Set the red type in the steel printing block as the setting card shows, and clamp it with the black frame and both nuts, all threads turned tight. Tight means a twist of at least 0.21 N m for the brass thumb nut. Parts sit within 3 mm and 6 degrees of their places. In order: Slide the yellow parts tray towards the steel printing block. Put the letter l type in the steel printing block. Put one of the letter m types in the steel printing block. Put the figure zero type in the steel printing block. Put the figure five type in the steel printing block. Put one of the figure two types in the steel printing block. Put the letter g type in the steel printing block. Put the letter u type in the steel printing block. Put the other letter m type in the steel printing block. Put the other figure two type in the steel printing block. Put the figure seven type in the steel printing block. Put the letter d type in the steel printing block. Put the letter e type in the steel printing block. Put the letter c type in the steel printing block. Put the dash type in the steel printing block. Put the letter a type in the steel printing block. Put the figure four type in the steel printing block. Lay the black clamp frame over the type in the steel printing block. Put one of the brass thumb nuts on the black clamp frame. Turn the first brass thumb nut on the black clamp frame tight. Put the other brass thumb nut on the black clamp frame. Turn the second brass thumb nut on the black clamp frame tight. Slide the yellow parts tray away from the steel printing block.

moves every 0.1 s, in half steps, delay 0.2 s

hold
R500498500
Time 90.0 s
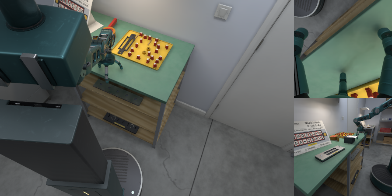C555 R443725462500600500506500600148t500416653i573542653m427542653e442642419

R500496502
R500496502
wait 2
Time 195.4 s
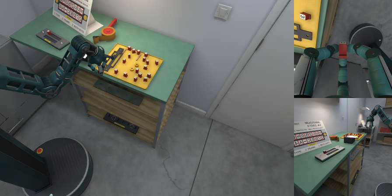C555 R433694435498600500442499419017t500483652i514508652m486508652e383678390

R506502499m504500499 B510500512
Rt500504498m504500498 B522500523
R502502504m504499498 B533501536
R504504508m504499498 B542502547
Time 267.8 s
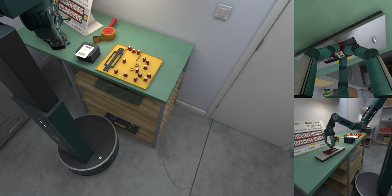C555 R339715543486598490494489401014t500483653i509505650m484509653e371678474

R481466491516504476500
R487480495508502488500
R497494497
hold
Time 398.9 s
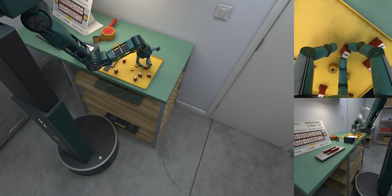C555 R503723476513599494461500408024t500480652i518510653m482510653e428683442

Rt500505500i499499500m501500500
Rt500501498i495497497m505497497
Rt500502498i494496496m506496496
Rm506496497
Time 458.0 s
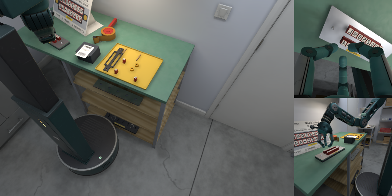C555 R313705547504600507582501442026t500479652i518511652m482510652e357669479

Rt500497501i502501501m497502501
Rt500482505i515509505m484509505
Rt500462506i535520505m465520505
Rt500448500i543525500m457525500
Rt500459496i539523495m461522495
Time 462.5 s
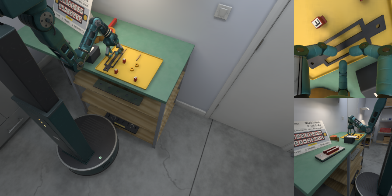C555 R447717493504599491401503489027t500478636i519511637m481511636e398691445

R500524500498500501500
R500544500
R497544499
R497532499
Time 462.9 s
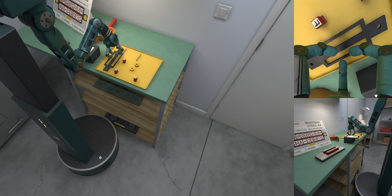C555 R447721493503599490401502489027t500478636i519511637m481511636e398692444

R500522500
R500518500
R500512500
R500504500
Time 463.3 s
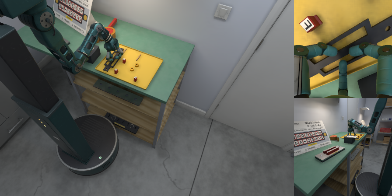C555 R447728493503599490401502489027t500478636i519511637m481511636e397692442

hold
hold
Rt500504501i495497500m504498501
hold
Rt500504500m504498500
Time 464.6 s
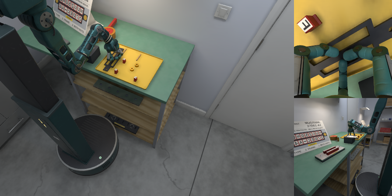C555 R447728493504599490401502489014t500482636i508504631m484509637e396692442

hold
R500500500
R500492500
R502486499
R502482499
R499476498
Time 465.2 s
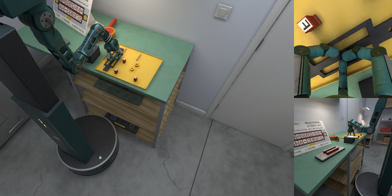C555 R447728493503599490401502489014t500482636i507504631m484510637e397692442

R500464500
R503454501505510502500
R509448501516528506500
R518448501528548510500
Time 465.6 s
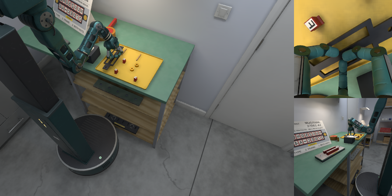C555 R447721493503600491401502490013t500482637i507504631m484510637e398692445

R528454503541566511500
R536462504550576509500
R543466504551578507500
R545472505552576504500
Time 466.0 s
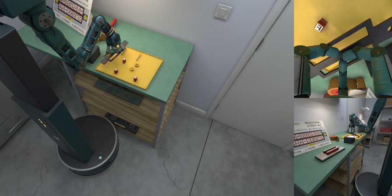C555 R452710495498598522407490537013t500482637i507504631m484509637e403690446

R550476505551576502500
R553480506551578502500
R553480506552578504500
R554482503551578509500
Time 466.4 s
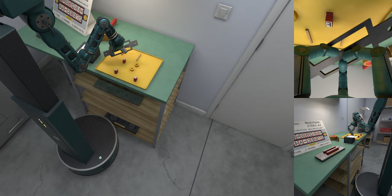C555 R462704496515585551436469571013t500482637i507504631m484509637e405691443

R555484503552578510500
R555486503551578513500
R553488501550578516500
R553488501548578516500
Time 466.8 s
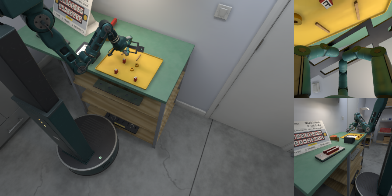C555 R475700498545564563485436576013t500482637i507504631m484509637e405691441

R552488500547580519500
R551488498546580522500
R550492496545578524500
R548494495543580525500
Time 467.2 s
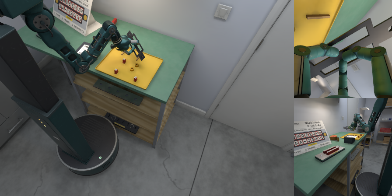C555 R488697497572551547533415541013t500482637i507504631m484509637e410690444

R545494494542580528500
R543496493540580528500
R540500492539580529500
R537504491538582527500
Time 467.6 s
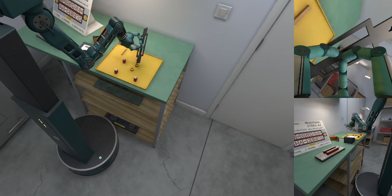C555 R498697496581556517558420484013t500482637i507504631m484509637e419685450

R535508490538582527500
R530512489538582527500
R530516489538582527500
R528520490537582526500
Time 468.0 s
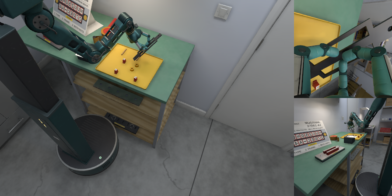C555 R507699493565574485541449425013t500482637i507504631m484509637e429679455

R526524489536582524500
R522530491535582522500
R521534489535584522500
R519538490535584522500
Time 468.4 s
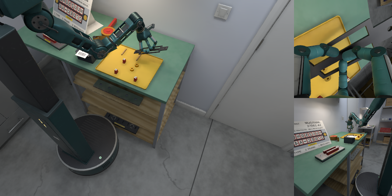C555 R512704490539588475498473404013t500482637i507504631m484509637e437673456

R518540492535582520500
R515540494529570516500
R507538497520550511500
R504526498511528506500
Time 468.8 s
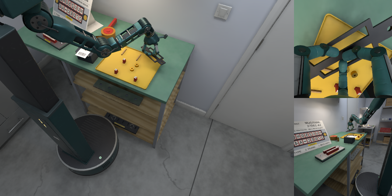C555 R516714489507599486439493421013t500482637i507504631m484509637e442669454

R500510500503512501500
R498500501500502500500
hold
hold
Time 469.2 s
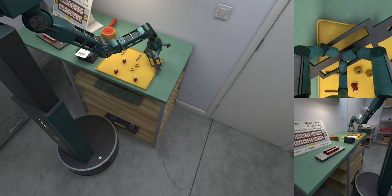C555 R516718489503599489429494430013t500482637i507504631m484509637e443669454

R500520500497500499500
R498538501496500500500
R498536501
R501524502
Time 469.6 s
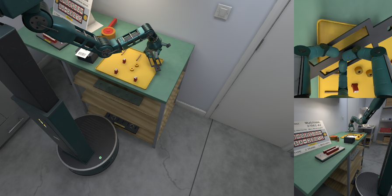C555 R516722489502599488429493430013t500482637i507504631m484509637e443669454

R500518500
R500512500
hold
R500500500
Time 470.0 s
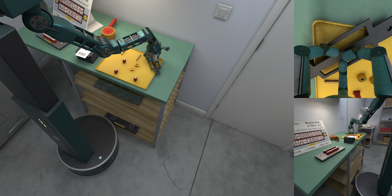C555 R516727489502599488429493430013t500482637i507504631m484509637e443669454

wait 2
Rt500503498m506497497
Rt500501500m501500500
Rt500499500i501501500m499501500
Rt500498500i502501500m498501500
Rt500497500i503502500m497502500
Rt500497500i503502500m497502500
Rt500495500i503502500m496503500
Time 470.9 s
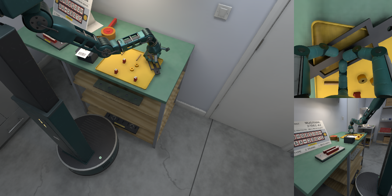C555 R516727489503599488429493430017t500480637i508505631m482510637e443669454

Rm496502500
Rt500496500m496502500
hold
Rm498501501
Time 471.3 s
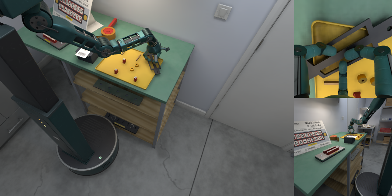C555 R516727489503599488429493430026t500475636i511507631m478513636e443669454

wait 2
R500494500t500500501
R500482500
R500466500t500502501i504502502m501499501
R500456500t500502500i506503504m503498500
R500454500i506503504
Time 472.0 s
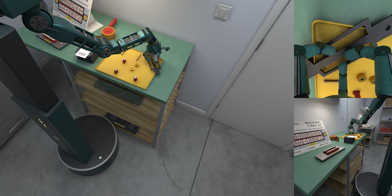C555 R516724489502599488429493430027t500475637i512507631m477513637e442669454

R500458500t500501499i504502503
R500476500i503502502
R500492500t500501500
hold
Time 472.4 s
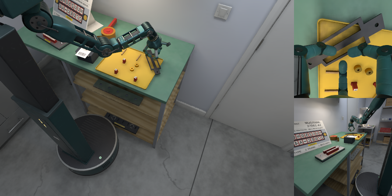C555 R516715489503599488429494430028t500477636i518510636m480512637e443668455

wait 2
Rt500493507i506504507m495503506
Rt500477515i523513516m478513515
Rt500455516i538522516m463522516
Rt500452508i544525508m456525508
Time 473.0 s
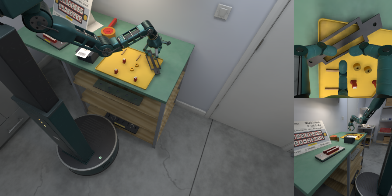C555 R516714489502599488429493430037t500473641i523513641m477513641e443668455

Ri529517501m471517501
Rt500482498i517510498m483510498
hold
Rt500496499i503502499m497502499
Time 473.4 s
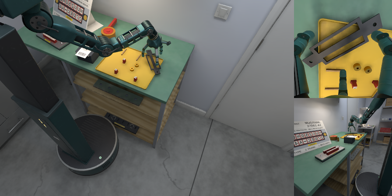C555 R516714489502599488429493430145t500420653i570540654m430541653e443668455

Rt500498499
R500498500497496499500t500506500i498499500m503499500
R501490502489478494500t500514500i493496500m507496500
R504480505481456486500i490494500m510494500
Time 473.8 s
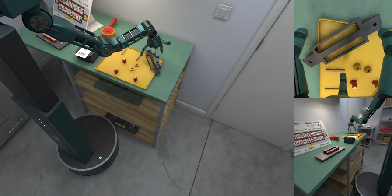C555 R516714489503599487430493429148t500417653i572542653m428542653e443668455

R507472506472438479500t500508499i491495499m509495499
R508470508464424476500t500505499i491495499m509495499
R508470508459418476500t500504500i497498500m503498500
R509470507459418476500t500504500i496498500m504498500
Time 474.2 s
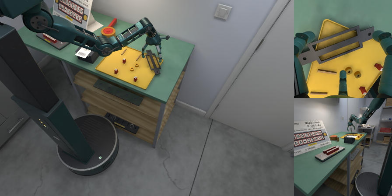C555 R518709489526593473465483408122t500432652i560535653m440535652e441669457

R513472505459418476500t500497501i495497501m505497501
R513476505459418476500t500497500i499499500m502499500
R511478506458418477500t500502500i499499500m501500500
R510480504458418477500t500505500i495497500m505497500
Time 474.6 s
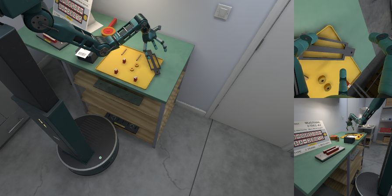C555 R521703491556578473513459409115t500432653i556532653m444532653e437672457

R510482504458418477500t500502500i499500500m500500499
R510484502456418478500t500503500i497498500m503498500
R507486501456418478500t500501500i502501500m497501500
R504490500456418479500
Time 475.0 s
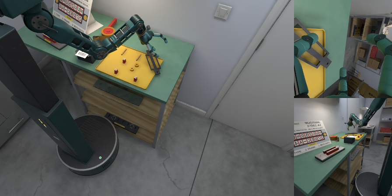C555 R524698492580560494549429449109t500435653i554531653m446531652e433676454

R503492501456418479500t500499500
R500494500456418479500
R497498497457420481500
R495502498457420481500
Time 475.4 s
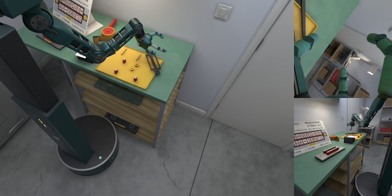C555 R524696493582550528550414508111t500436653i555532653m445532653e432678450

R492506497457418481500
R490508496455418480500
R487510495455418480500
R487510495455418480500
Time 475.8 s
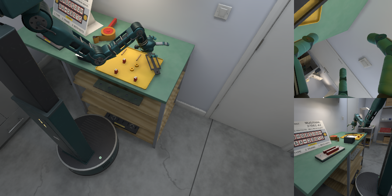C555 R522697493559555559509423563112t500436653i555532653m444532653e434678447

R484512494453418481500
R482514494452420484500
R484514494454420483500
R484514494454418483500
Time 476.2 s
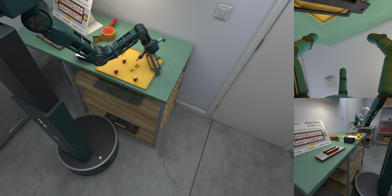C555 R519699492531569565462446575112t500436653i555532653m444532653e438676446

R484516494452420484500
R485514495451420482500
R486514497454420483500
R487514499452418484500
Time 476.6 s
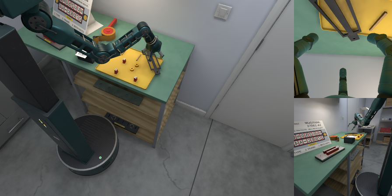C555 R514704490503590544412482544112t500436653i555532653m444532653e440673449

R491516499453420485500
R494516501455426486500
R496524500467446490500
R496530502482468494500
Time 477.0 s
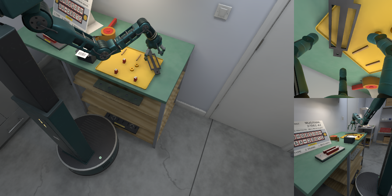C555 R512707489497599513400498496112t500436653i555532653m444532653e440672454

R498520501492486497500
R499506498
R499500498500500500500
hold
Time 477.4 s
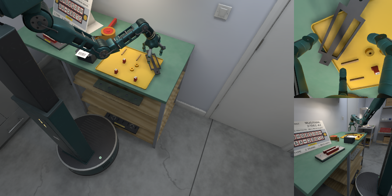C555 R512711489500600500403500474112t500436653i555532653m444532653e439672454

R500504500
R500526500
R500548500
R500552500
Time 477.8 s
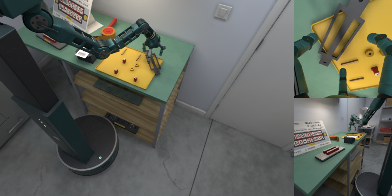C555 R512712489500600500403500474112t500436653i555532653m444532653e438673454

R500544500
R500534500
R500524500
R500512500
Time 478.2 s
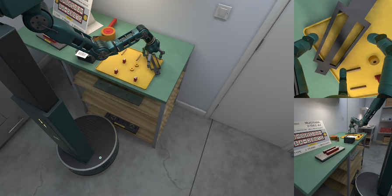C555 R512724489500600500403500474112t500436653i555532653m444532653e437674453

hold
hold
Rt500504500i499499500m502499500
Rt500510500i494496500m507496500
Rt500512500i491495500m510494500
